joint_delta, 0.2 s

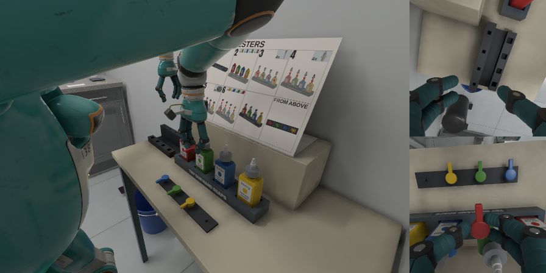R joints 110 44 -96 104 -77 70 157, 414 -48 153, -1 0 -100, -20 98 0, 16, tips 0 -16 145, 12 15 146, -12 19 147. L joints 92 76 -73 101 -79 89 -110, 464 288 221, 0 0 -100, -91 -42 0, 50, tips 0 34 145, 12 -33 146, -12 -33 147. Torso joints 479. Base. Camera 205 -490 427, 43 78 -44, 87 -48 0

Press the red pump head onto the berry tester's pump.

R528419530403540538491485t500509496i500494498m500492497 L500500500500500500500501t500501500i500500500m500499500 B500500500
